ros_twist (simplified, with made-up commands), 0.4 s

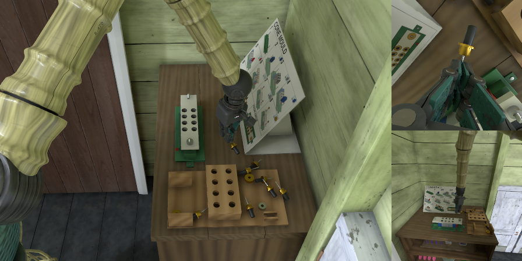R 668 -477 904, 4 8 -100, -78 63 2, 1. Base. Camera -162 -662 1852, 63 22 -74, 33 -94 0

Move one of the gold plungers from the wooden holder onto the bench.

twist: {linear: {x: 0.039, y: 0.052, z: -0.102}, angular: {x: 0.00, y: -0.01, z: -0.11}}
gripper: {position: 0.000}
cmd_vel: {linear: {x: 0.000, y: 0.000}, angular: {z: 0.000}}
